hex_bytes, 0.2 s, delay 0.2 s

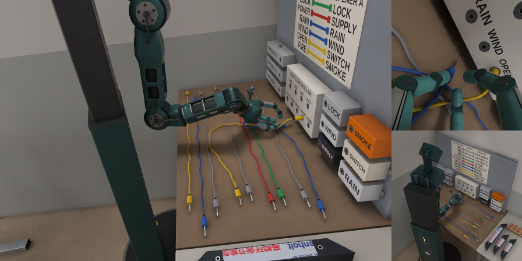R 250 565 937, 85 51 9, 34 -43 -84, 23, tips 0 -20 152, 17 10 152, -17 10 151. Base. Camera 605, -6 52 85, 99 11 0

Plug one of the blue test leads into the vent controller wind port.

7C67E584B800800800D39800800800800800800800800800800800800
